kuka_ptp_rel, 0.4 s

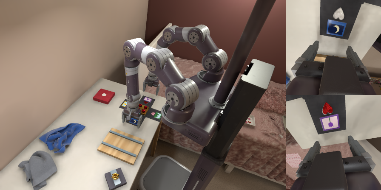R joints 4 53 41 73 -1 13 -108, 435 -218 804, 0 0 -100, 97 26 0, 94. L joints -12 61 22 107 0 -10 -63, 343 126 802, 0 0 -100, -97 -25 0, 94. Torso joints 812. Base. Camera -119 751 1676, 42 -65 -63, -80 -60 9

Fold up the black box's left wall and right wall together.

R: PTP_REL {A1 -0.18, A2 5.13, A3 -0.72, A4 -3.67, A5 1.37, A6 -0.37, A7 -4.01}
R: GRIP(62.8)
L: PTP_REL {A1 -0.17, A2 4.19, A3 0.00, A4 -3.97, A5 0.06, A6 -0.09, A7 -2.69}
L: GRIP(63.8)
